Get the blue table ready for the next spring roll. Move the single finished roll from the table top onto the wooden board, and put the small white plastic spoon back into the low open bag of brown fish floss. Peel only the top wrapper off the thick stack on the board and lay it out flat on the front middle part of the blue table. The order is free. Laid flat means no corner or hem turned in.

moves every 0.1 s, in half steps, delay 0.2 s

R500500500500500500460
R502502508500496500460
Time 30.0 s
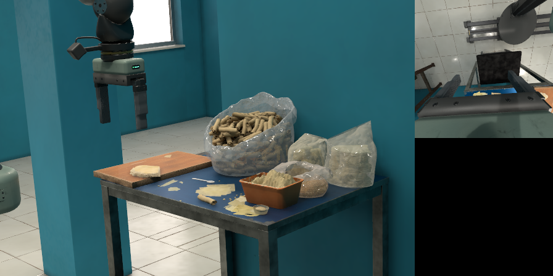C511 R458560583500600500430500571110e390459625

R506506522500490500460
R511512541500482500460
R517518558500476500465
R521522572500470500500
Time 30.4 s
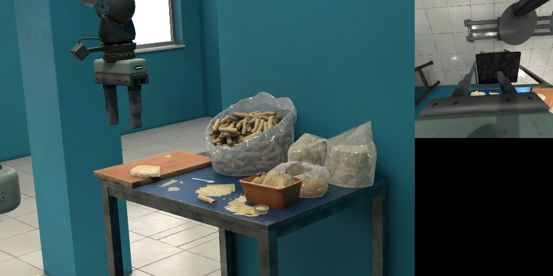C511 R459561587500600500426500567046e390459625

R524524583500464500500
R524526586500462500500
R524526586500464500500
R523526585500464500500
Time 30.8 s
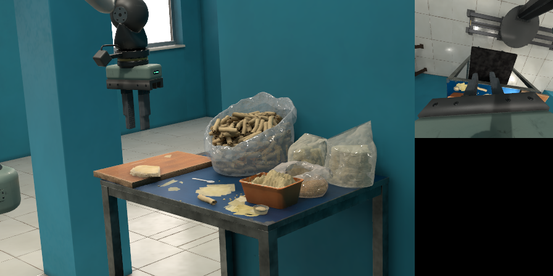C511 R464566603500600500412500547026e391460629

R524524586501464498500
R524524586501464498500
R524526583500464500500
R524526586500462500500
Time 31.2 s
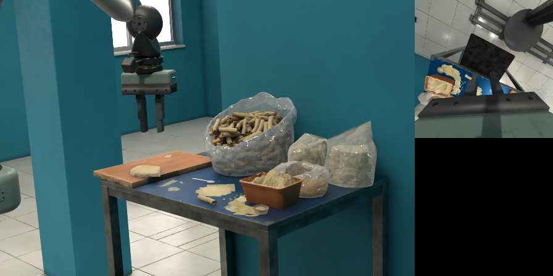C511 R469572622500600500402500521026e395461634

R524526586502462501500
R523524585502464501500
R525524584501464498500
R524526586501464498500
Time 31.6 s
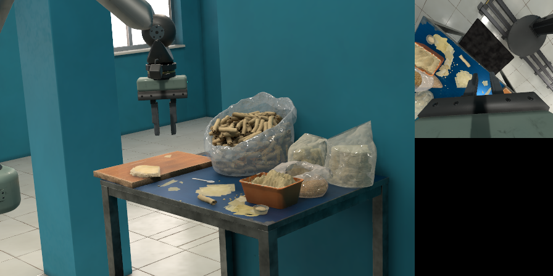C511 R474578641499600500400499492026e401465640

R523526585500464500500
R525528584500462500500e528528539
R525530584501462498500
R525534581501464498500
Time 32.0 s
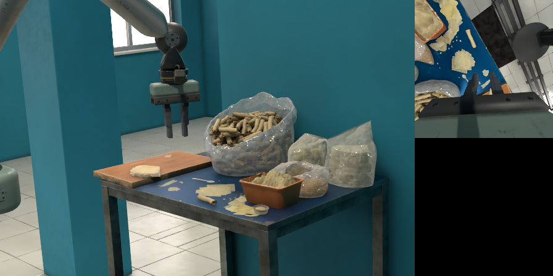C511 R479583660500600500407499464026e407470646

R522538578500464500500
R522546573500466500500
R521556568501470498500
R517560551501480498500
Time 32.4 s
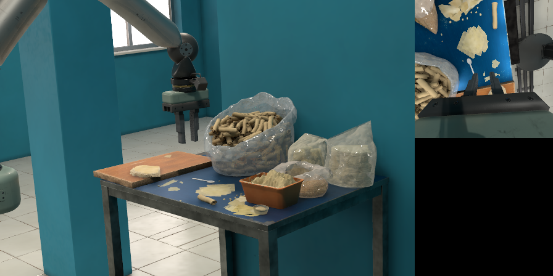C511 R484592678500600499420499440026e414478655

R513562533
R509552517500498500500
R506538506
R503522502
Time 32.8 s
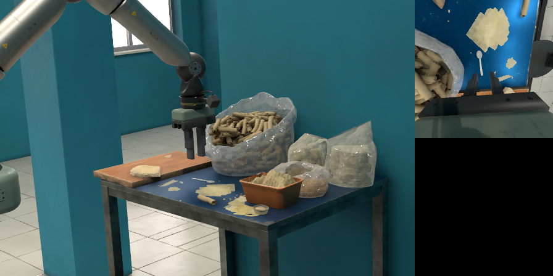C511 R488605688500600499428500430026e422488661

hold
hold
hold
hold
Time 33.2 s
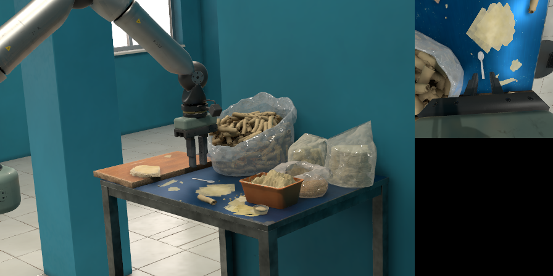C511 R488609689500600499429500430026e425491663

R501516503
R503532506
R503542506
R501540503
R502532501
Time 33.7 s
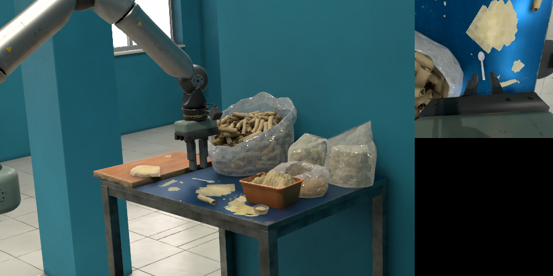C511 R489612689500600499429500430026e426493663

R500522500
R500510500
hold
hold
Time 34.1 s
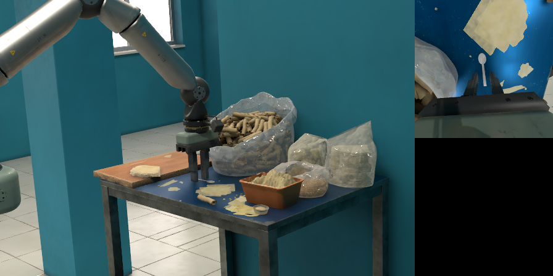C511 R489619690500600499429500430026e429498665

R500504500500500500474
hold
hold
hold
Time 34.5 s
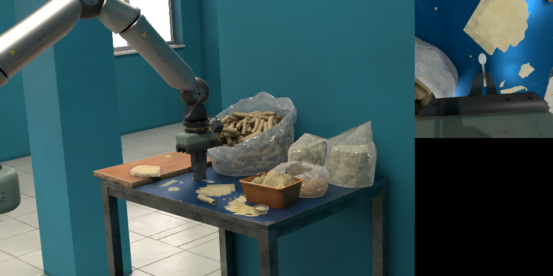C511 R489619690500600500429500430006e429498665

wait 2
R498488496e492490502
R498468492e484478495
R504440486504504500500e483464478
R516426477509510501500
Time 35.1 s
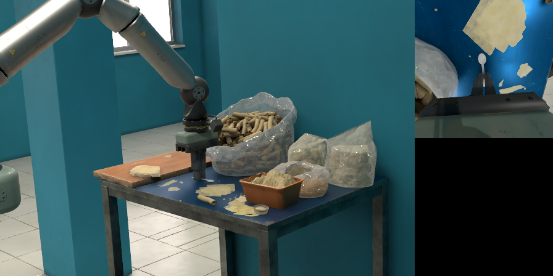C511 R489618689500600500428500430005e428497665

R537428464514520499500
R558442455519526499500
R573458450523530500500
R583470449523530500500
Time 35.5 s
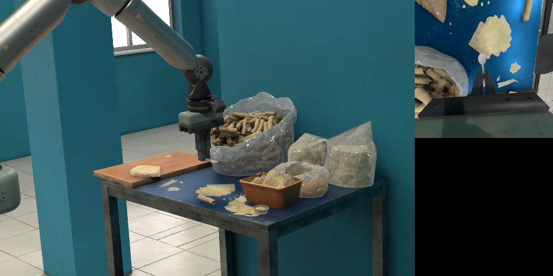C511 R494603683501600508421506439005e426489657

R590482453523530497500
R593488459523530497500
R596492466523530497500
R599496469522530499500
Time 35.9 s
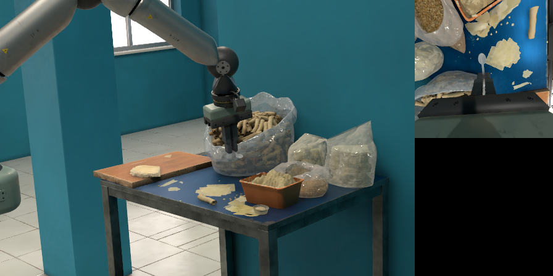C511 R513597672506597524409515460005e433492644

R600498475522528499500
R597500480521526496500
R583504484515520497500
R570504487510514499500
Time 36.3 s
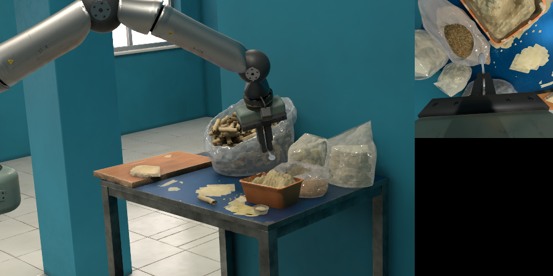C511 R535596666513592538403520484005e443505635

R551504492505508499500
R532502493
R515500497
R504502500
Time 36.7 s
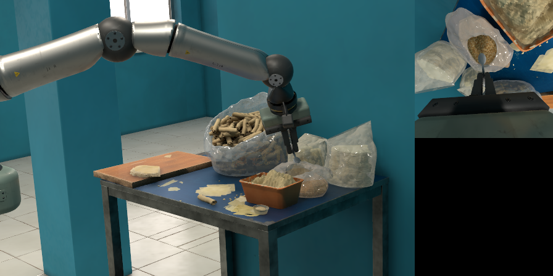C511 R549596664517589542403522494005e451521632

hold
hold
R502516497
R504536489
R506556478
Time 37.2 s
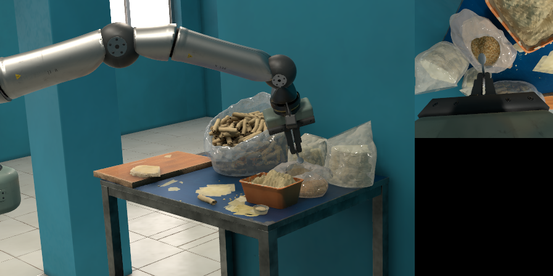C511 R550596663518589542403522494005e452524632

R507562472498500499500
R507548476488504500500
R503526488481508501500
R499510497479508500500
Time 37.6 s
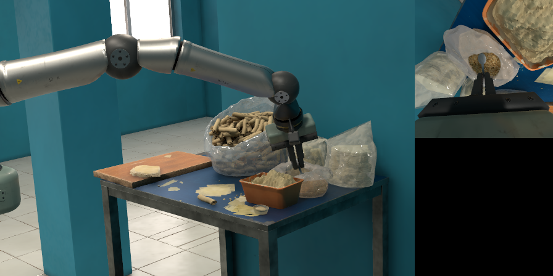C511 R551607659517589542403522494005e453532630

R500508500483508502500
R501504503487506502500
R499504502491504499500
R500500500496502500500
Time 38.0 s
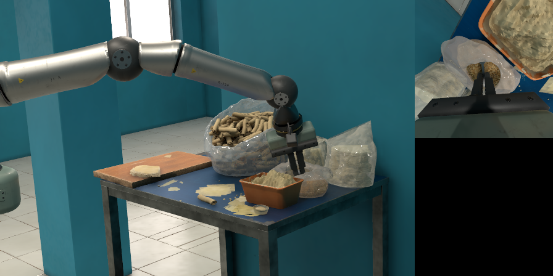C511 R551611658519594528402521497005e453532635

hold
hold
R500500500
R500500500500500500515
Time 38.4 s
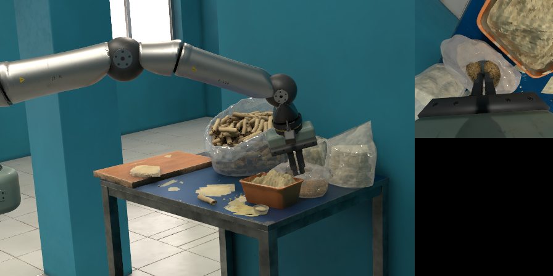C511 R551612658519595524402520498005e453532637

hold
hold
hold
hold
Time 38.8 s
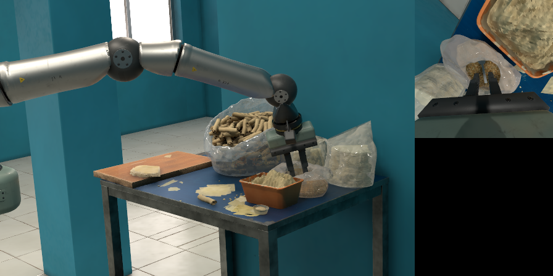C511 R551612658519595524402520498020e453532637

R498490499
R498474496
R489452491497496501500e490458506
R476436486496492502500e483436506
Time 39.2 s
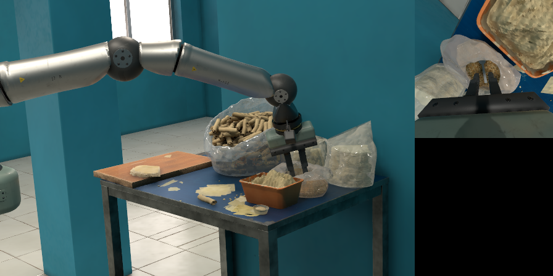C511 R551611658519595524402520498020e453532637

R452436484494484503500
R423456474487474506500
R402482473482470508500
R395506474482468508500
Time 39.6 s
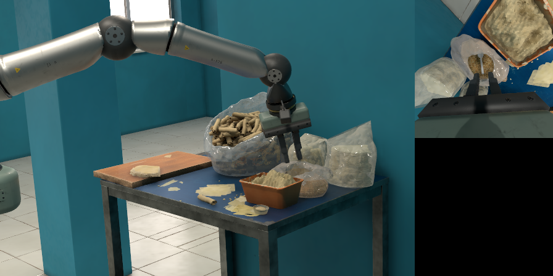C511 R545599655517596523402519491020e449517637

R395524474483468509500
R398534473483468509500
R402540473482468508500
R407542474483468506500
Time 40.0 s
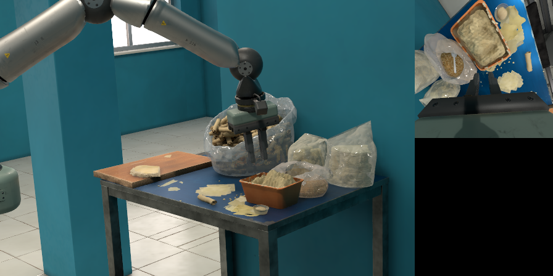C511 R523598649507599513407511466020e439498639

R417540475487474506500
R433536480493484505500
R452530486496492502500
R466520492e493494508
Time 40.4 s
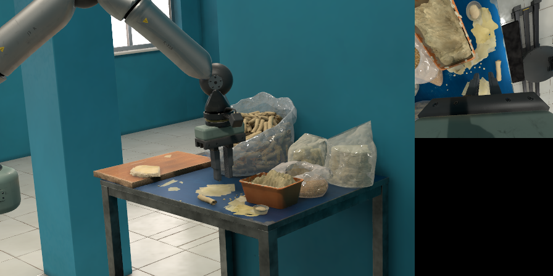C511 R503607643501600502417502445020e433490640

R480510495499500502500e495496509
hold
hold
hold
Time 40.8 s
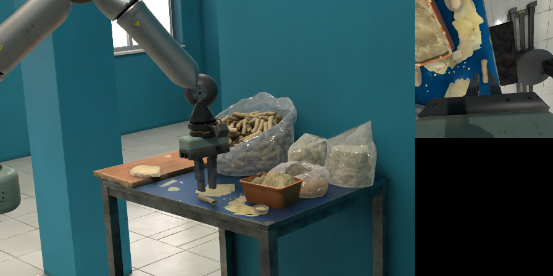C511 R495612641500600500419500442020e431489641

R500502500500500500510
R500512500
R500520500500502500500
R501524503
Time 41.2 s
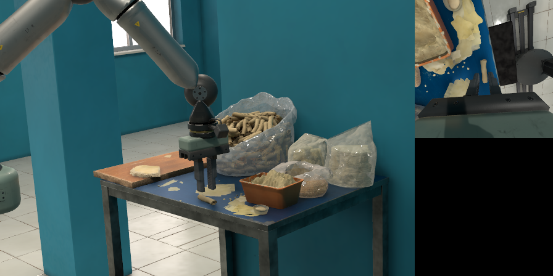C511 R495612641500600500419500442025e432489641

R499524502500502500500
R499520502
R500514500
hold
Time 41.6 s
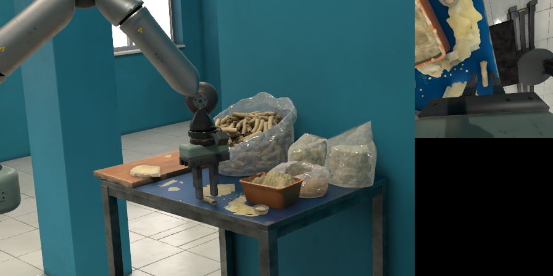C511 R495617641500600500418500443030e434492641

hold
R500500500
hold
R500500500500502500478
hold
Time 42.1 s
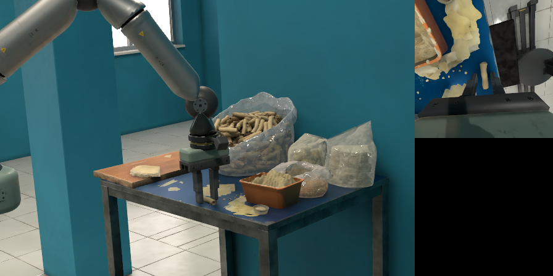C511 R495619641500600500418500443030e435493641

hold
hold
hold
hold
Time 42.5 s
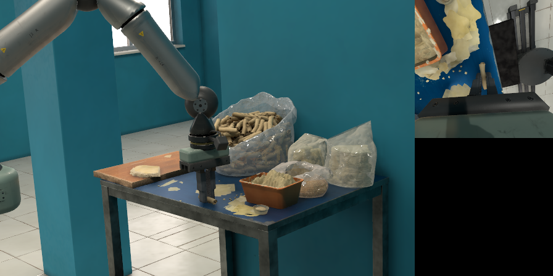C511 R495619641500600500417500444010e435493641

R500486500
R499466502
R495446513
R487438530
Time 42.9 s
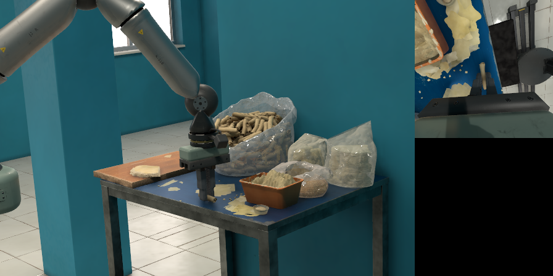C511 R495617641500600500417500444009e434492641

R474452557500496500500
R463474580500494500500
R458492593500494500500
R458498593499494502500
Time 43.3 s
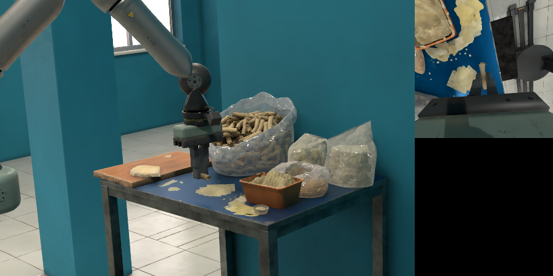C511 R490606650500600500418500442011e427484644

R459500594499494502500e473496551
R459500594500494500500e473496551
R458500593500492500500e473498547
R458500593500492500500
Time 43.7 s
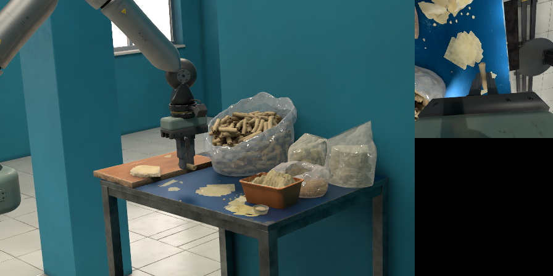C511 R481605671500600500421500439012e420482654

R457500595502494501500
R458500593502494501500
R459500592500492500500
R458500593500492500500
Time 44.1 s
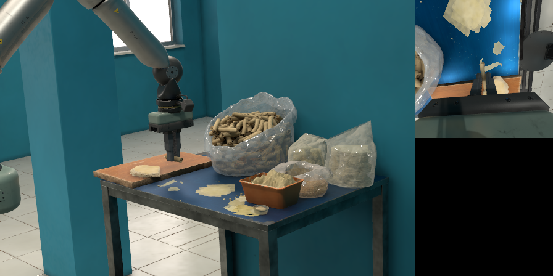C511 R471605692500600500424500434009e414482663

R460500590500494500500
R464504583500496500500
R468514571e480518542
R474524557
